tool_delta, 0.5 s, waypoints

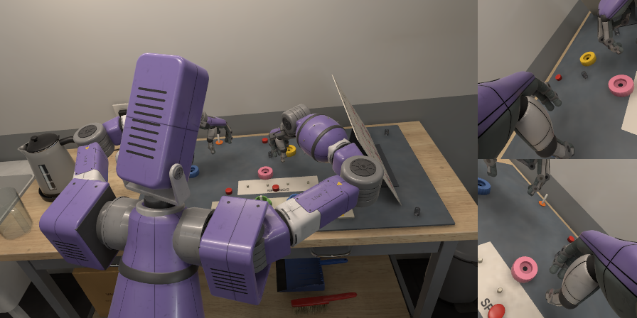R 50 747 1003, 0 100 -1, -36 1 93, 24, tips 15 27 124, 24 66 126, 7 66 125, -10 40 66. L -154 718 1062, 1 100 0, -65 0 -76, 62, tips 15 -8 124, 24 -85 126, 7 -86 125, -10 -40 66. Base. Camera 855, -7 59 80, 99 12 0

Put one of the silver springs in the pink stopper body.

R479621537499499479501t500500500m500501501r500500500 L465499512500499488499t500500500i500500500m500500500r500499499 B500500500
